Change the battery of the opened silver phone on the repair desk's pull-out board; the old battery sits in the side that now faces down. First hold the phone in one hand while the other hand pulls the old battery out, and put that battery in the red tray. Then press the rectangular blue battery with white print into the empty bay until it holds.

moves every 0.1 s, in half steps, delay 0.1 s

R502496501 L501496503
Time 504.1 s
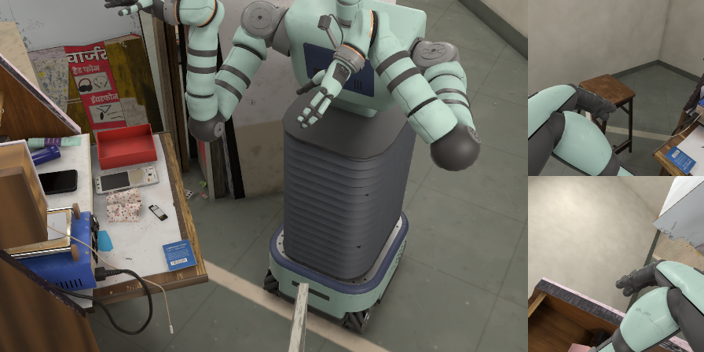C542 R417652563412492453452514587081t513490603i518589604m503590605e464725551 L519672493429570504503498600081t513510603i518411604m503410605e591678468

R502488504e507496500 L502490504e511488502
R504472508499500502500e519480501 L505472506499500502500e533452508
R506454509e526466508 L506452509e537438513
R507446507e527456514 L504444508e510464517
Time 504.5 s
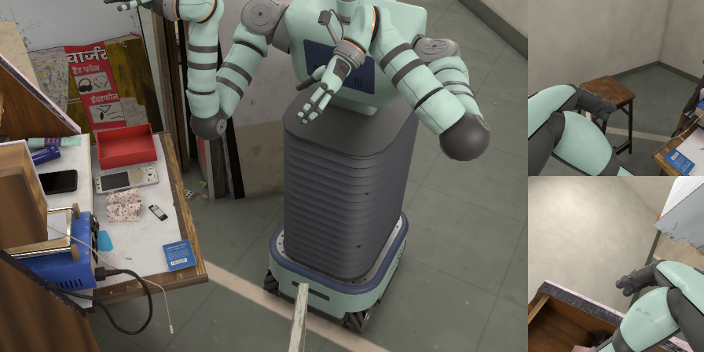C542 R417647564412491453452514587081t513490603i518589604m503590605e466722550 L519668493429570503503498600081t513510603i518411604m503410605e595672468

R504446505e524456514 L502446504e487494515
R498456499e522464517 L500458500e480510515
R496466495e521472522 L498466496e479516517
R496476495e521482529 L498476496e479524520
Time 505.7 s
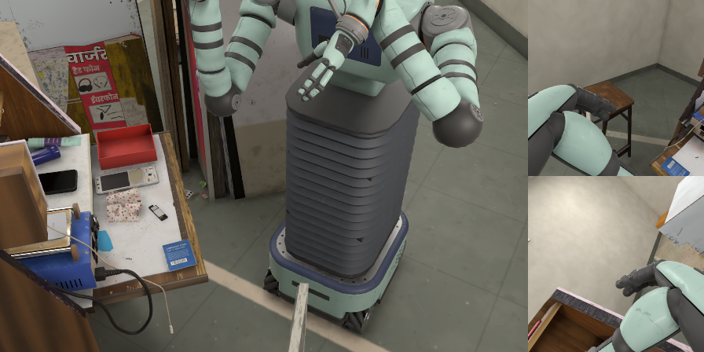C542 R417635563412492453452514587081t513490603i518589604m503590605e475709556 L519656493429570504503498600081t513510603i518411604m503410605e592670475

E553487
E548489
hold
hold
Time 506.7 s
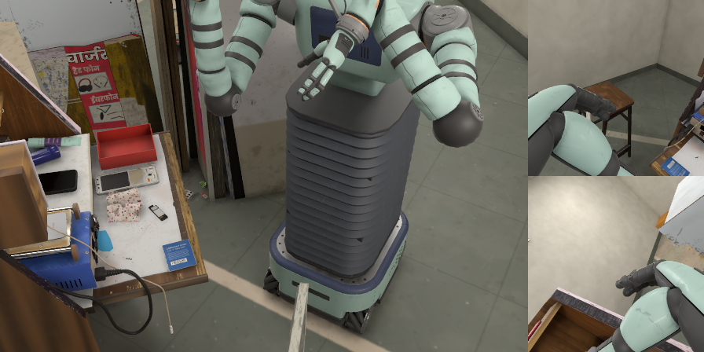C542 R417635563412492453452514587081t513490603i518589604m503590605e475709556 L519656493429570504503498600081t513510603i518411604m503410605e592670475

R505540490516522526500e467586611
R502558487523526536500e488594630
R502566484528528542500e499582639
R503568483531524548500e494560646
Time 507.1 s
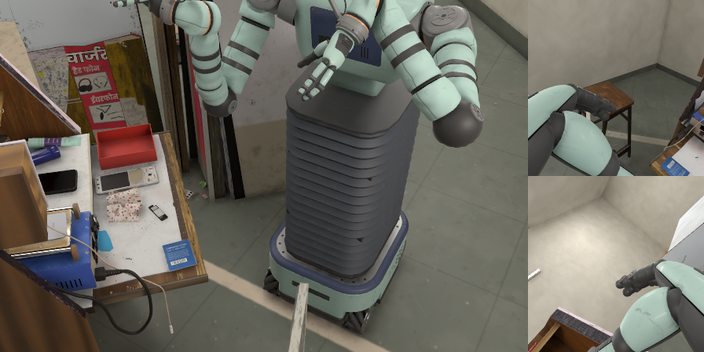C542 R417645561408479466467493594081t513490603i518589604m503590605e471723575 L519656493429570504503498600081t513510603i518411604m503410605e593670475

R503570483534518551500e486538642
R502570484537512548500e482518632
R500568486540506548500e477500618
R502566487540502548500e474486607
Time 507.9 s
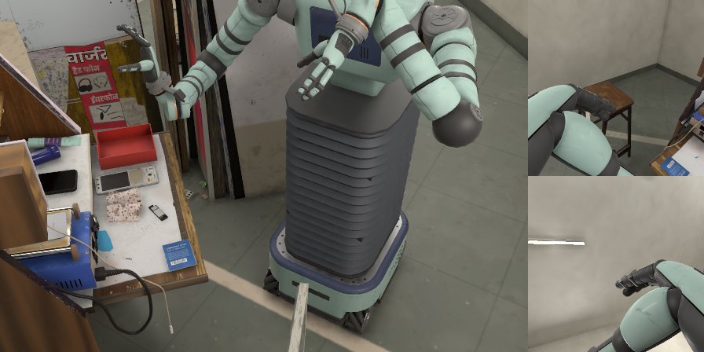C542 R418675554436442449505431572081t513490603i518589604m503590605e463728627 L518656493429570504503498600081t513510603i518411604m503410605e592670475

R500556492550486533500
R502554490551482528500
R502552490553482524500
R502550490555482520500
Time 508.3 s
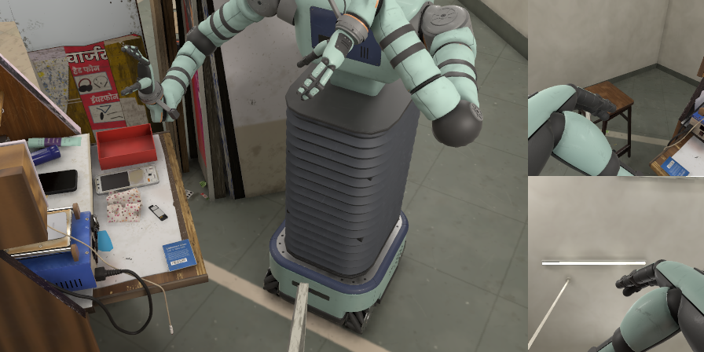C542 R419688551457454422517411542081t513490603i518589604m503590605e456717642 L518656493429570504503498600081t513510603i518411604m503410605e592670475

R502548490557482517500
R502546490559482513500
R503546489559482510500
R505546487559482507500e462408506
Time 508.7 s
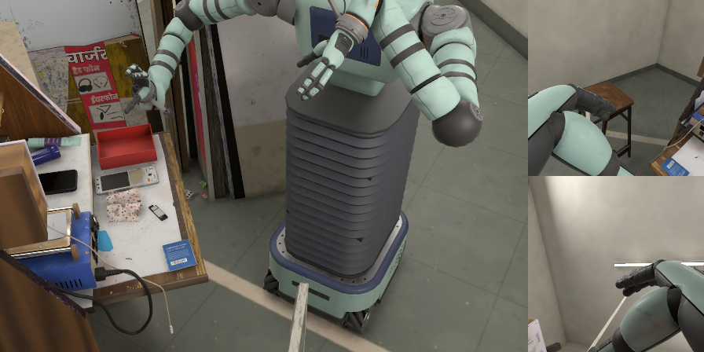C542 R419701548473489404525403504081t513490603i518589604m503590605e448700650 L518656493429570504503498600081t513510603i518411604m503410605e592670475

R503544486559484505500
R503544486561486503500
R505542485561488500500
R505542485562490499500
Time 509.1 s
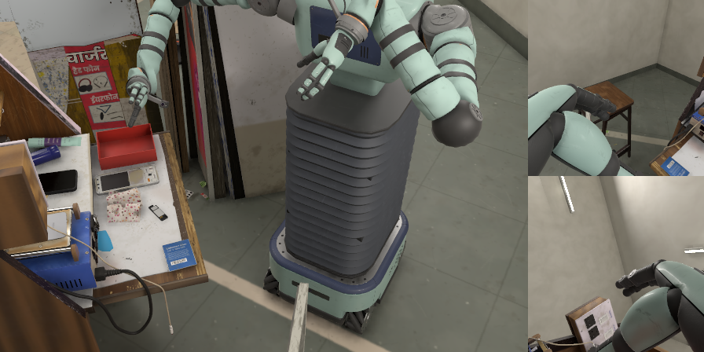C542 R420714545484532407530412464081t513490603i518589604m503590605e441681650 L518656493429570504503498600081t513510603i518411604m503410605e592670475

R505542485562492496500
R505542485562494496500
R506542483564494495500
R506544483564496495500
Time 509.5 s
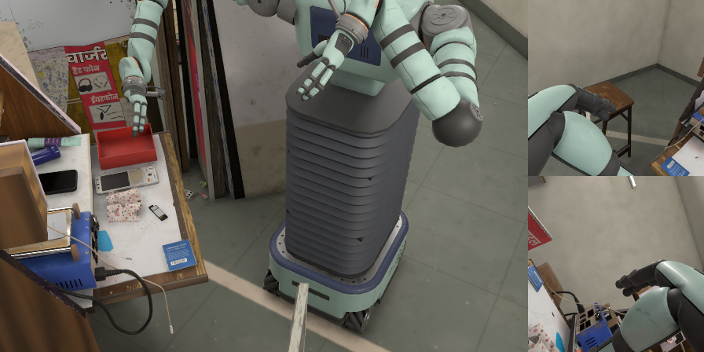C542 R421726542490572431532436430081t513490603i518589604m503590605e436667644 L518656493429570504503498600081t513510603i518411604m503410605e592670475

R503544483561500495500
R503540483558502495500
R505536482555504495500e480468423
R505534485551504496500e483472417
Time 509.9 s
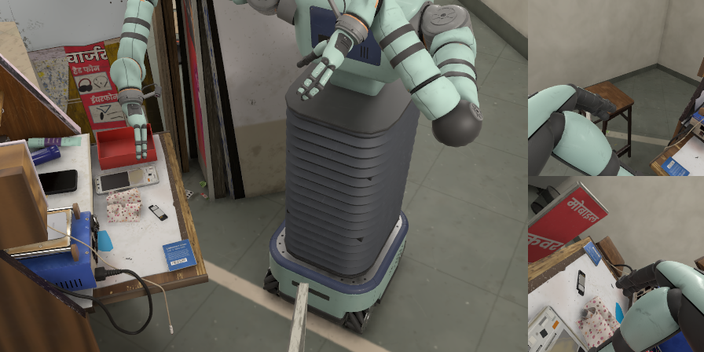C542 R421737539494595469530472409081t513490603i518589604m503590605e432659632 L518656493429570504503498600081t513510603i518411604m503410605e592670475

R503532486547504497500
R502520490535504500500 L503496503500500500500
hold
hold
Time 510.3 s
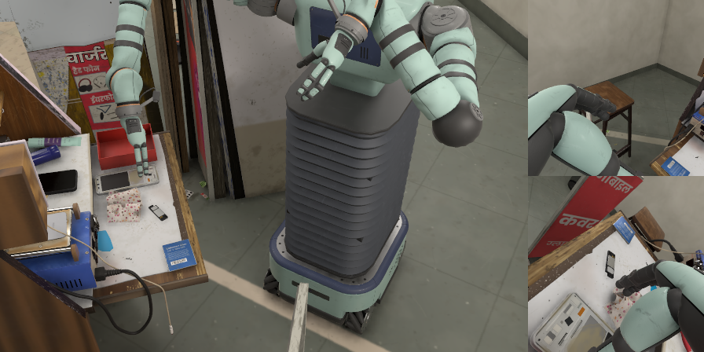C542 R421744537495600497527499404081t513490603i518589604m503590605e429654615 L518656493429570504503498600081t513510603i518411604m503410605e592669475

hold
hold
hold
hold
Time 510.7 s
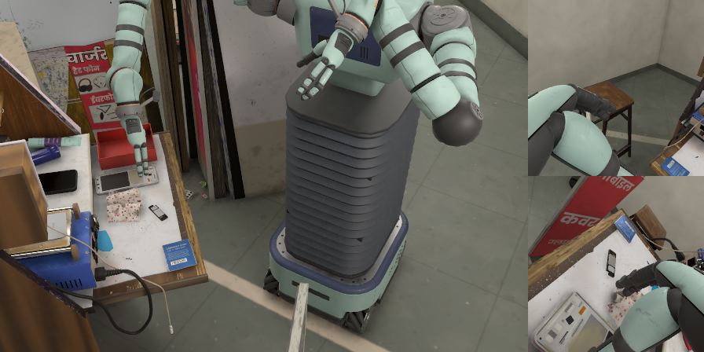C542 R421744537495600498527499404081t513490603i518589604m503590605e429653614 L518656493429570504503498600081t513510603i518411604m503410605e592669475

R506494500
hold
R504494502
hold
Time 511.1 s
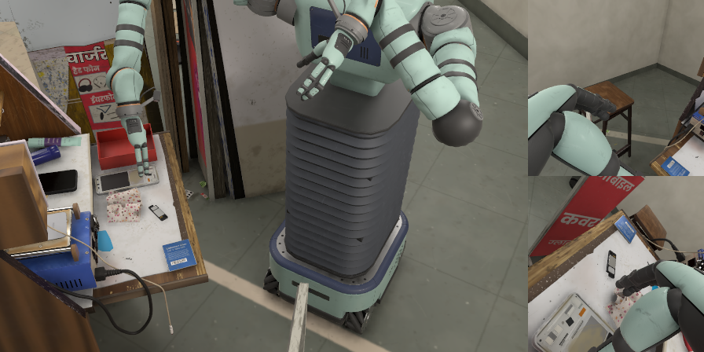C542 R422743537495600498527499404081t513490603i518589604m503590605e429653614 L518656493429570504503498600081t513510603i518411604m503410605e592669475

hold
R504514499
R504530496501500501500
R504536496
R503536500
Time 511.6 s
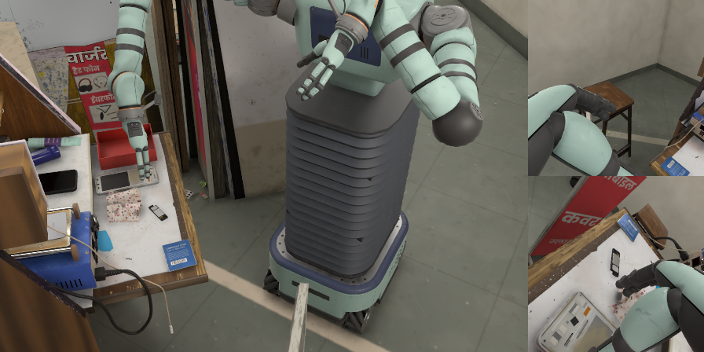C542 R422747537495600498527500404081t513490603i518589604m503590605e429655613 L518656493429570504503498600081t513510603i518411604m503410605e592669475

R503532500
R504526502
R503520503
R501516501
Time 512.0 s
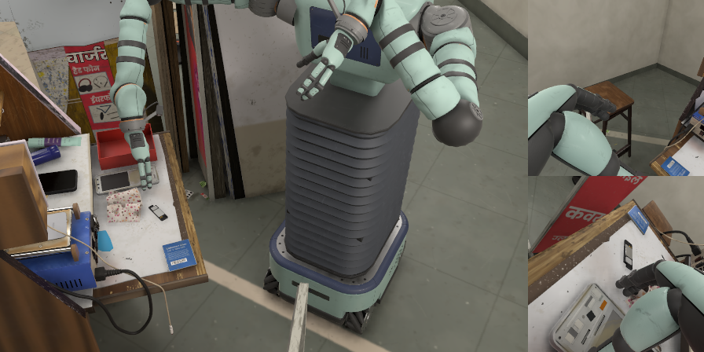C542 R422755536495600499527500404081t513490603i518589604m503590605e428661611 L518656493429570504503498600081t513510603i518411604m503410605e592669475

R503508500
hold
hold
hold
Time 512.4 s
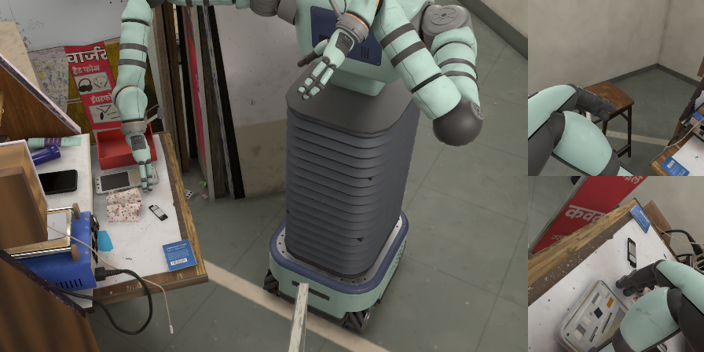C542 R422756537494600497527499404081t513489603i518589604m503590605e428663611 L519655494429570504503498600081t513510603i518411604m503410605e592670475

R501500501
R501496501t500503501i500498501m500496501
R501494499t500505501i500495501m500494500
Rm500494500
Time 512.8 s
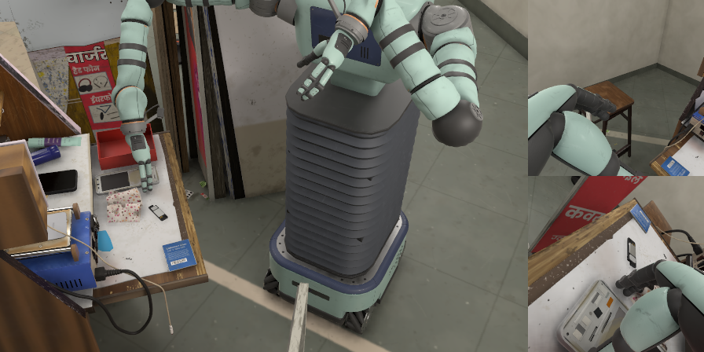C542 R422756536495600498527499404081t513490603i518589604m503589605e428662611 L518656493429570504503498600081t513510603i518411604m503410605e592670475

Rt500499500i500494500m500494500
R503496503i500495500m500494501
Ri500495500m500494500
Rt500499500i500495500m500494500
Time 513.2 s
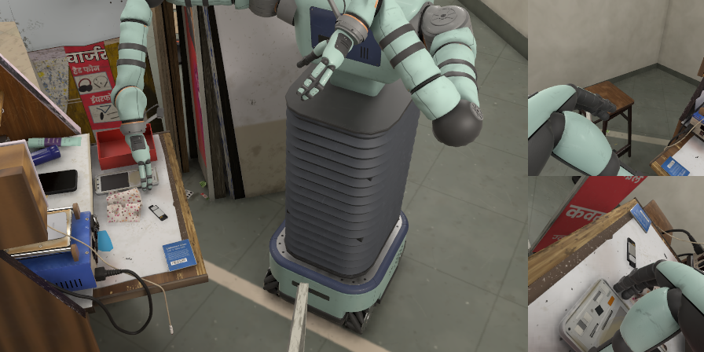C542 R422756536495600498527500404078t513491604i518581605m503583605e428662610 L518656493429570504503498600081t513510603i518411604m503410605e592669475

Ri500495500m500495500
Ri500494500m500495500
Ri500494500m500495500
Ri500494500m500495500
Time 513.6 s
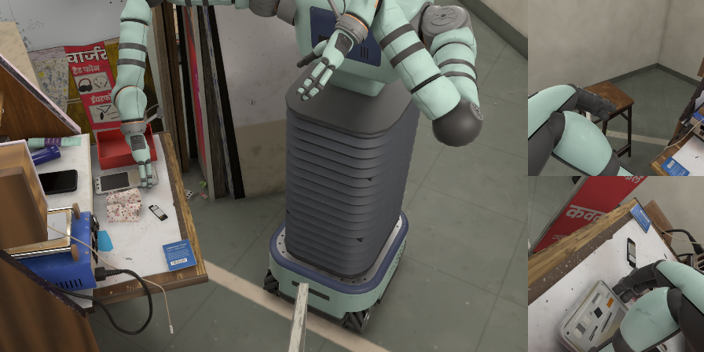C542 R422756536495600498527500404074t513490603i518577605m503577605e428662610 L518656493429570504503498600081t513510603i518411604m503410605e592669475

Ri500494500m500498500
Ri500494500m500501500
Ri500498500m500499500
Rt500508502i500495500m500497500
Rt500514503i500491500m500495500
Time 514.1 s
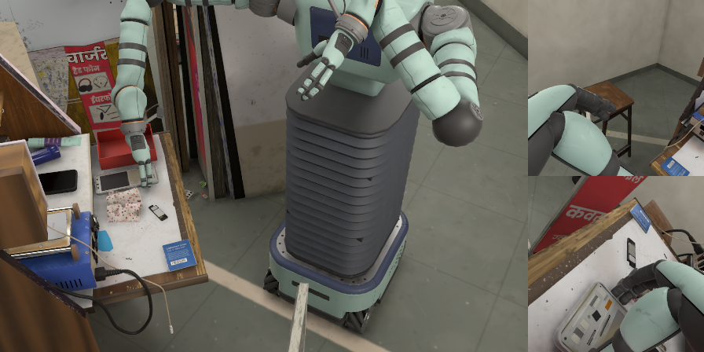C542 R422756536495600498527500404072t513489603i518574605m504574605e428662610 L518656493429570504503498600081t513510603i518411604m503410605e592669475

R507498502t500518504i500488500m500494500
R532498508
R559498516t501519503i500486499m500491499
R574498521m500492499
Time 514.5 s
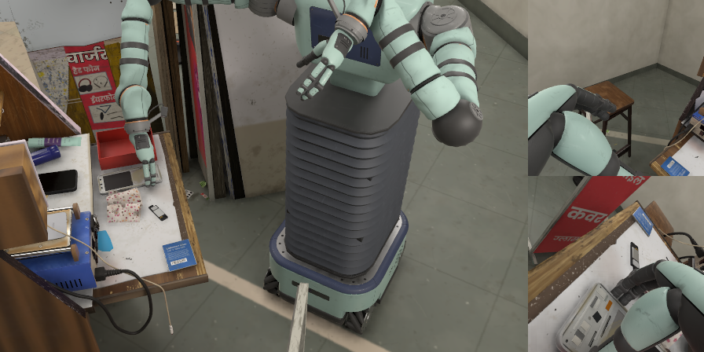C542 R426756538494600498527500404069t511491603i518572605m503573605e428660610 L518656493429570504503498600081t513510603i518411604m503410605e592669475

R577500521t504520504
R577500518499502499500
R572500518t505515504i499492500m500495500
R546500514t502505502i500498500m500499500
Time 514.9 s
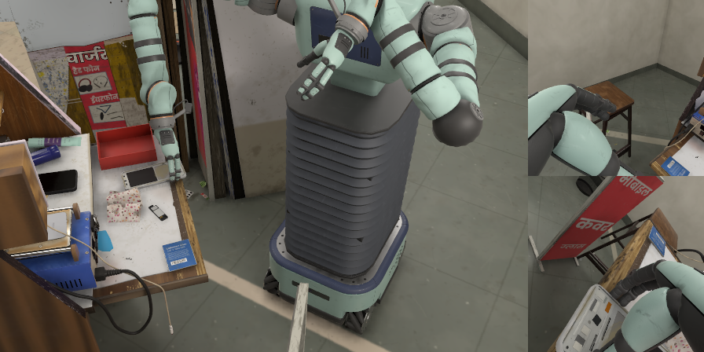C542 R442756541494600498526500404066t509491603i518569605m503571605e429652605 L518656493429570504503498600081t513510603i518411604m503410605e592669475

Rt500496499i500505500m500503500
Rt500491497i501508500m500505500
Rt501491497i501508500m500505500
Rt501493498i500505500m500504500
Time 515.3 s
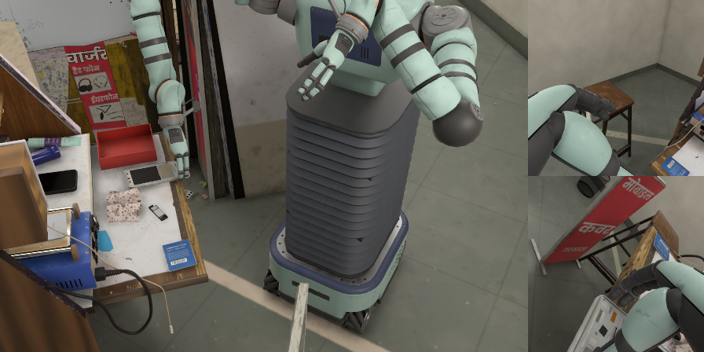C542 R445756542494600498526500404066t508493604i518571605m503572605e430650603 L518656493429570504503498600081t513510603i518411604m503410605e592670475

Rt502494498i500508500m500508500
Rt504497500i500515500m500516500
Rt505499500i500514499m500514500
Rt506501501
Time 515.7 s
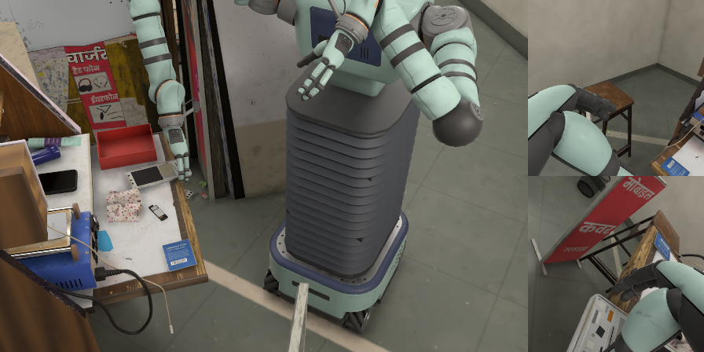C542 R445756543495600498526500404081t509487602i518584605m503584606e430650603 L518656493429570504503498600081t513510603i518411604m503410605e592669475

Rt506502501
Rt505503501
R504492502t505504501
R504462502t504504502
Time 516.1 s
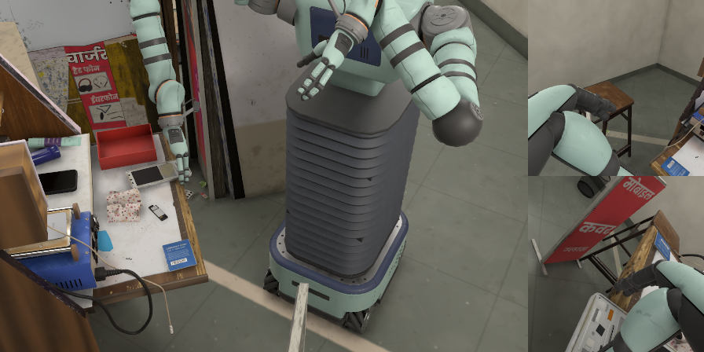C542 R445756543495600498526500404081t513487602i518585605m503590605e430650603 L518656493429570504503498600081t513510603i518411604m503410605e592669475

R506436500500500503500t500510503i500499500m500497500
R513450502497490514500t497514502i500494500m500491500e510456499
R521478505492480529500t497515501i500491500m500488500e504484496
R527492511489474541500t498511500i500493499m500488500e500500494
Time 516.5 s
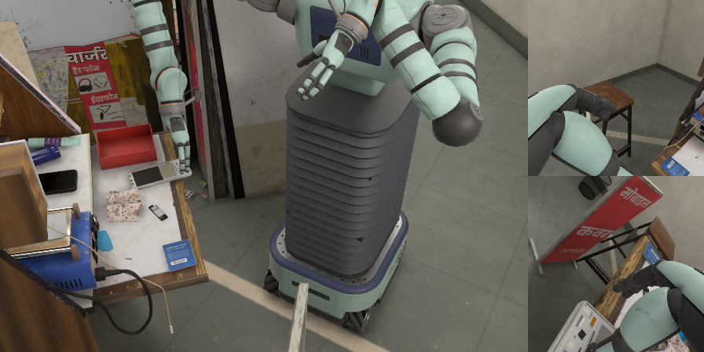C542 R447747543487599495531500405071t514499605i518581607m503584605e431642604 L518655493429570504503498600081t513510603i518411604m503410605e592669475

R529496511489470546500t499508499i500492499m500488500e499508490
R531492509490468551500t499510499i500490499m500488500e498516489
R532494511491468552500t500505500i500489500m500488500e495528489
R531496512491470552500t500505500i500495500m500495500e495540489
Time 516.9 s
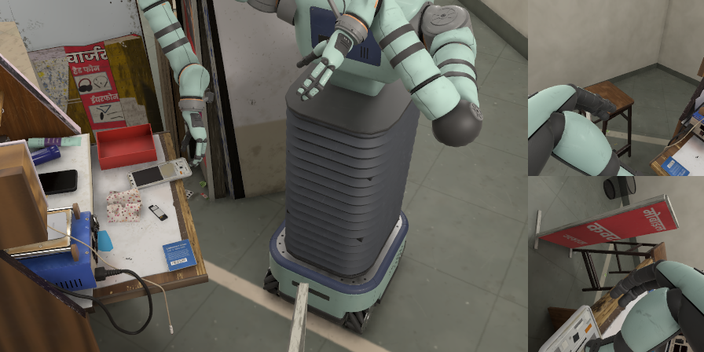C542 R452746544456588481551508414047t512510604i518570605m503570605e431643603 L518656493429570504503498600081t513510603i518411604m503410605e592670475

R531500512493474554500t500504500i500495500m500495500e492554483
R529504511495476556500e492568477
R525504509500478558500t500499500i500499500m500499500e497576473
R522508506505484558500t500504500i500497500m500498500e499586470
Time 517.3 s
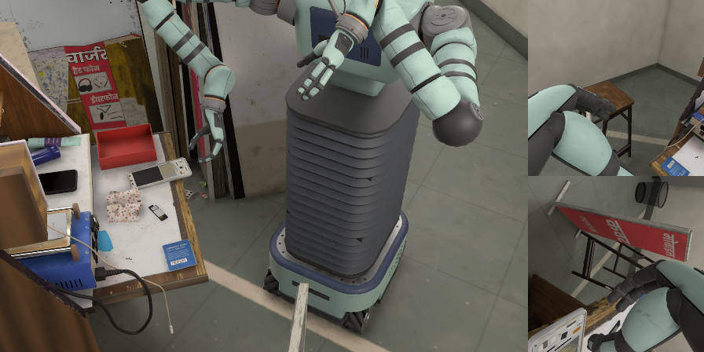C542 R457746546429562467560528425036t512515604i518564605m503564605e429654600 L518656493429570504503498600081t513510603i518411604m503410605e592669475

R520512506511488558500t500501500i500499500m500499500e507592463
R517514506518490557500t500504500i500497500m500498500
R514516503524494554500t500501500i500501500m501500500
R510520502530498552500t501500500m500501500
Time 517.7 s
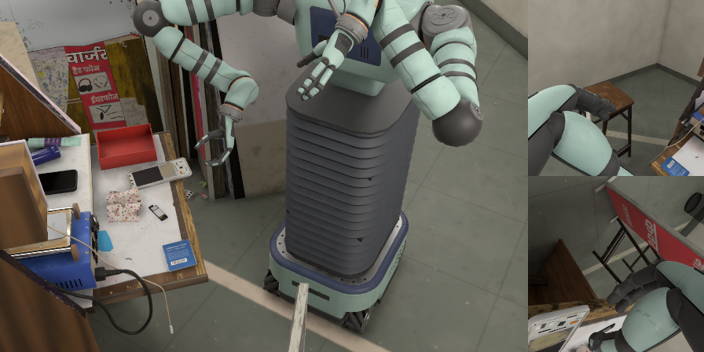C542 R460748547412532465547560435033t513516604i517562605m503562605e431673592 L518656493429570504503498600081t513510603i518411604m503410605e592669475

R506522500535500549500t500499500i500501500m500501500e531566451
R503522500541502544500e532554456
R501520501547504538500e532546461
R500520503551504534500e532530456
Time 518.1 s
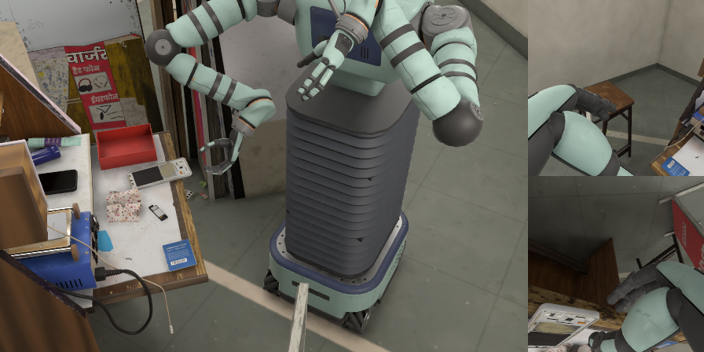C542 R461753547405508470521588457034t513516605i518563605m504563605e437688582 L518656493429570504503498600081t513510603i518411604m503410605e592669475

R500520503553504527500e531520454
R499516501547504521500e528514463
R499514501539502515500
R501506501524502508500
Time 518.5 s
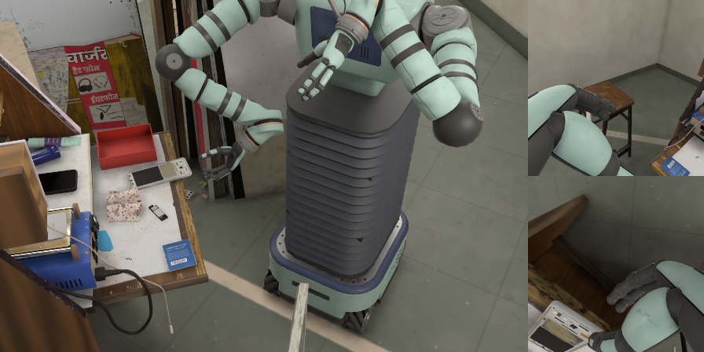C542 R460757548404500473502600493034t513516605i518563605m503563605e444693574 L519656493429570504503498600081t513510603i518411604m503410605e592669475

hold
hold
hold
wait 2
R498498504
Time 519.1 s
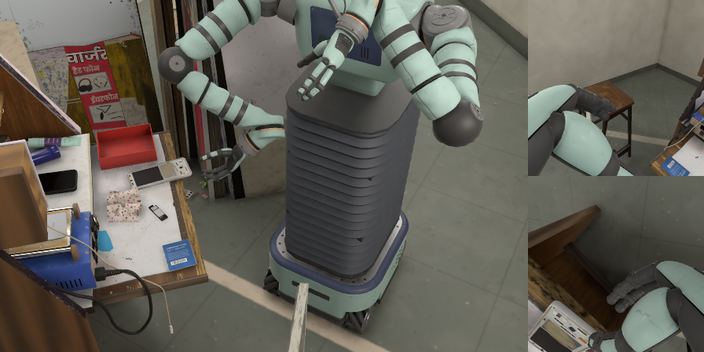C542 R460758548403500474500600500034t513516605i518563605m503563605e446694571 L519656493429570504503498600081t513510603i518411604m503410605e592669475

hold
R500496503
R501496501
hold
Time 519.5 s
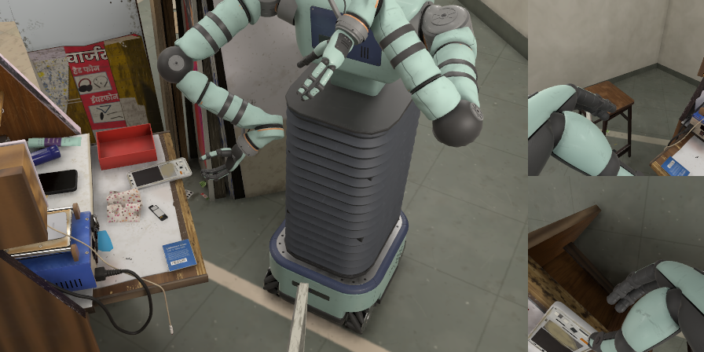C542 R460758548403500474500600500034t513516605i518563605m503563605e445694572 L518656493429570504503498600081t513510603i518411604m503410605e592669475

R499496501500498500500
R486496500500494500500
R470496498500492500500
R462494497500490500500
R459494497500490500500
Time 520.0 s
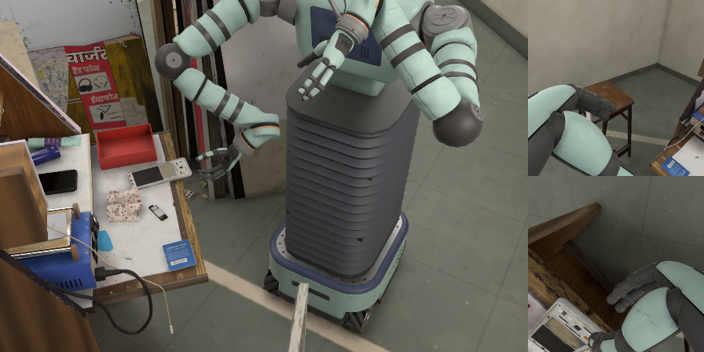C542 R456758547404500471500600500034t513516605i518563605m503563605e443692574 L519656493429570504503498600081t513510603i518411604m503410605e592669475

R460496499500490500500
R465496498499490499500
R479494498
hold
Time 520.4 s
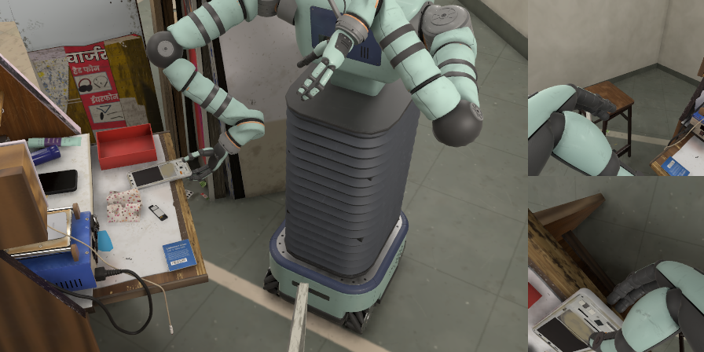C542 R448758546407500463500600500034t513516605i518563605m503563605e439686578 L518656493429570504503498600081t513510603i518411604m503410605e592670475

hold
Rt500503500i500497500m500497500
Rt500505500i500495500m500495500
Rt500505500m500495500
Rt500505500i500495500m500495500
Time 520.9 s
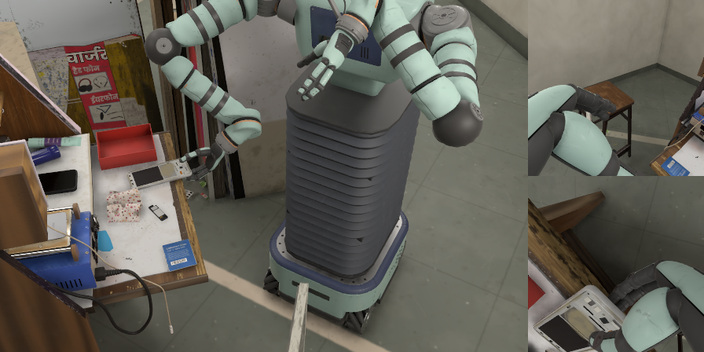C542 R447757546407500463501600499030t513518605i517561605m504561605e438685578 L518656493429570504503498600081t513510603i518411604m503410605e592669475

Rt500504500i500495500m500495500
Rt500504500i500495500m500495500
Rt500504500i500495500m500495500
Rt500504500i500495500m500495500
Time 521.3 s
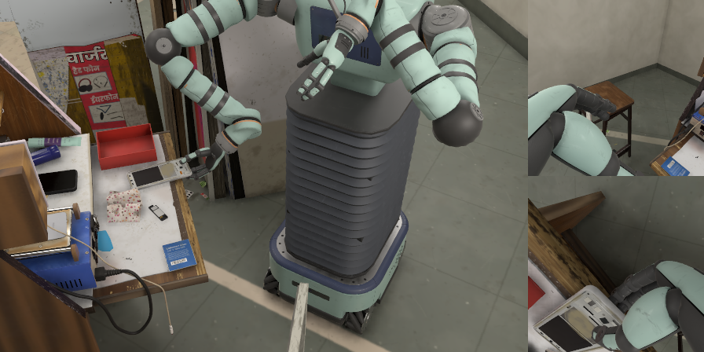C542 R447757546407500463501600499019t513523605i517555605m504555605e438685578 L518656493429570504503498600081t513510603i518411604m503410605e592669475

Rt500505500i500495500m500495500
Rt500505500i500495500m500495500
Rt500505500i500495500m500495500
Rt500505500i500494500m500495500
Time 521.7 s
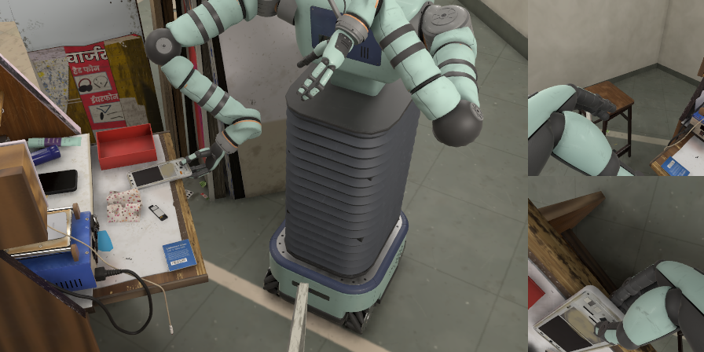C542 R447757546407500463501600499008t513528605i517549605m504549605e438685578 L518656493429570504503498600081t513510603i518411604m503410605e592669475

Rt500505500i500494500m500495500
Rt500505500m500495500
Rt500503499i500498499m500499499
Rt501513495i499490496m500496498
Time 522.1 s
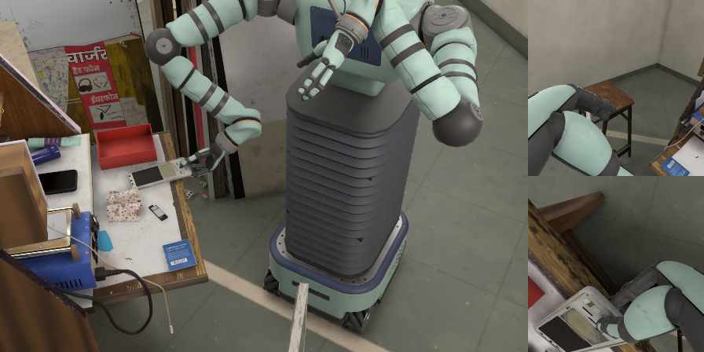C542 R447757546407500463501600499000t513532605i518545606m503544606e438685578 L518656493429570504503498600081t513510603i518411604m503410605e592669475

Rt503525487i498483491m500493495
Rt505534481i498478488m501490494
Ri498481489
R501494501t504532482i497480489m501490494 L501498501501498501500t500498501i500502501m500503500
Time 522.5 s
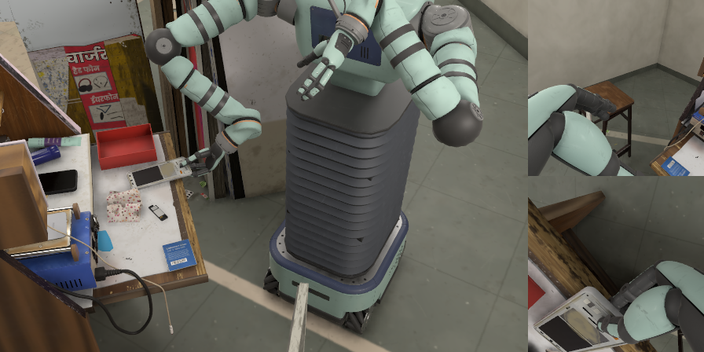C542 R447757546407500463500600499000t513533604i518542605m504543605e438685578 L518656493429570504503498600081t513510603i518411604m503410605e592669475

R504476502 L499504499512490510500t500492501i500508501m500508500
R506454503 L496510496522482520500t500489501i500511501m500512500
R510438505 L493514493530476529500t500488500i500512500m500512500
R514430503 L490516490534472536500t500488500i500511500m500512500
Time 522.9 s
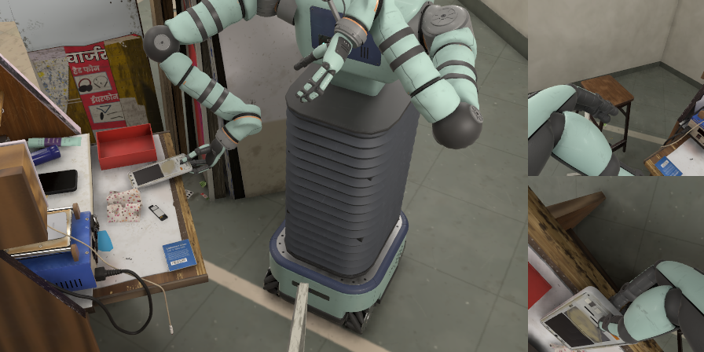C542 R447753546407501463501600500000t513533604i518542605m501542604e437682579 L517657492423564504496489599073t513504605i518419606m503417605e593672475

R515426505e493462498 L488518487536472541500t500488500i500511500m500512500e500560511
R516430502 L488518487534474542500t500488500i500511500m500512500
R513452490499498496500 L488516484533476546500t501485499i500509500m500504500
R511474479499494487500 L486514483530480549500t500499500i500501500m500501500
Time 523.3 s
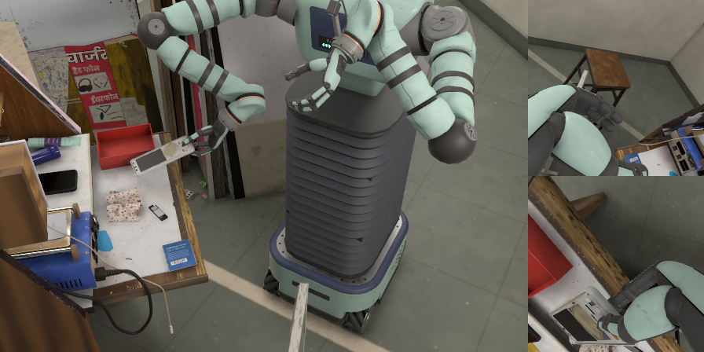C542 R450738547407501463502600500000t513533604i518542605m502542604e435674580 L514661489407538501484460590045t513490605i518432606m503432605e593684477

R511482468499488479500 L486514483527484552500t499500500i500502500m500501500
R514480459498480474500 L488514481525486553500t501481495i500515497m500510498e515590549
R518476452495472474500 L489514483524492554500t500499500i500502500m500502500e551558528
R521474447494464476500 L491514484521500554500t500502500i500498500m500501500e575536515
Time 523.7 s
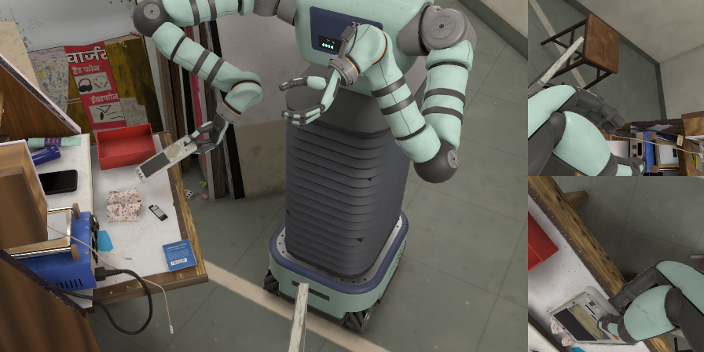C542 R453734540412515455517599500000t513533604i518542605m502542604e433666583 L510663484400501493494436577033t513483604i518438605m503436605e592706487

R524472447491456478500 L493516484517510550500e582526511
R524470447489450483500 L495520486514516544500e580518512
R526468448488446487500 L496524490513522537500e580504507
R527466450486442491500 L499526496510530531500e579486497
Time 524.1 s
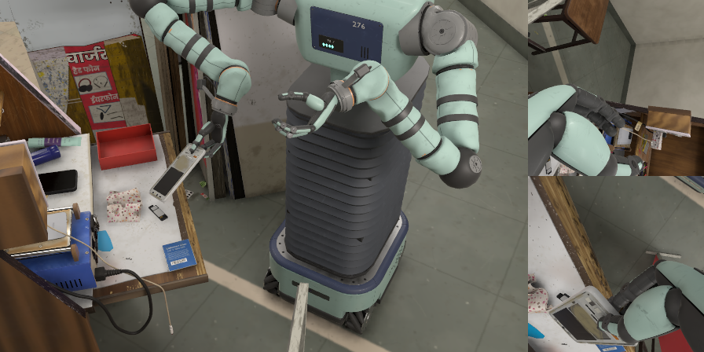C542 R458729527434525429533595503000t513533604i518542605m502542604e430658591 L508666481406465495523429566035t513484604i518437605m503437605e608712490

R527468456485440495500 L503532500509536522500e578460484
R525470460484440498500 L506540503510540510500e574430471
R525470465486440502500 L508546506510544499500e568390458
R526472470484440507500 L511554506512546489500e551350449
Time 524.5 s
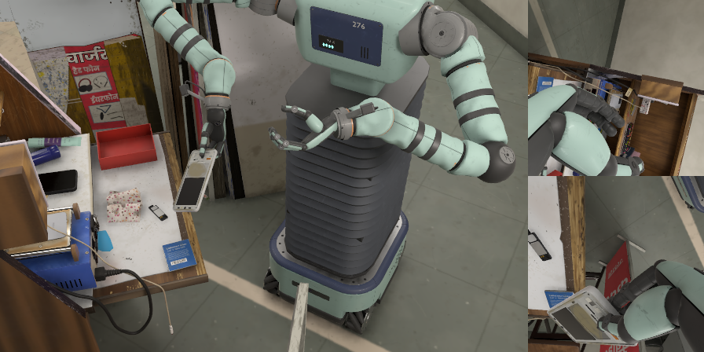C542 R465722516472518406535593508000t513533604i518542605m502542604e430653599 L508673481415449515551430551035t513485604i518436605m503437605e625704488

R525474477484442507500i498479488 L518560505515544478500
R523478481486444508500 L524564499514538468500e496308460
R522480485484444509500 L533566494514534459500e472328477
R522480488484442512500 L538570497516532450500e459358489
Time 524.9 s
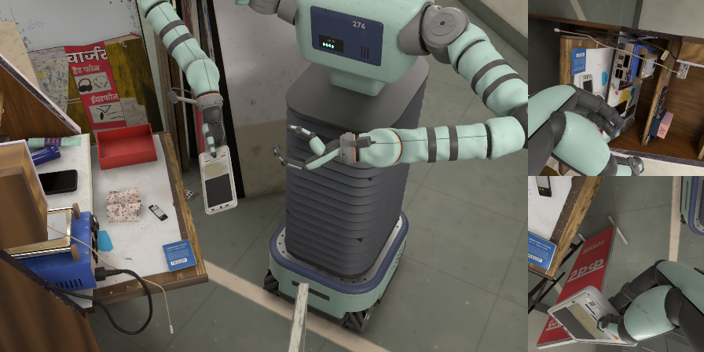C542 R472717510514508401526596511000t513533604i517542605m502542604e430648601 L511687483417457537553419526035t513485604i518436605m503437605e631671478

R522480491483442514500 L541568497516526444500e448380497
R521482494483442514500 L544564497514522442500
R517484498485444514500 L541554494513516447500
R517486501488444514500 L536542494509510454500
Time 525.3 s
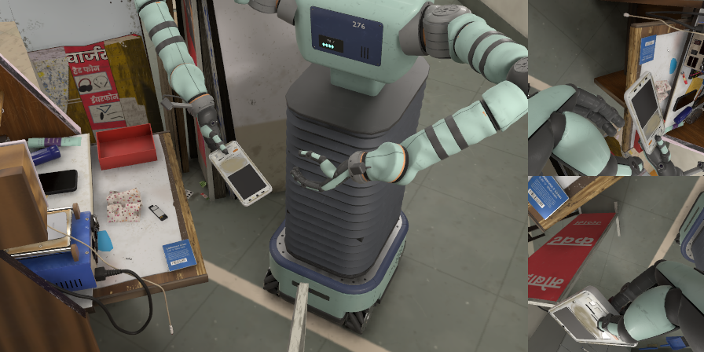C542 R478713508555499416512599507000t513533604i517542605m502542604e431644597 L520704484415484551522403505035t513485604i518436605m503437605e621646477

R514488503488450511500 L521522496504504472500
R513490505490460510500
R507492504493476507500t503532481m503490495
L501496501499500499500
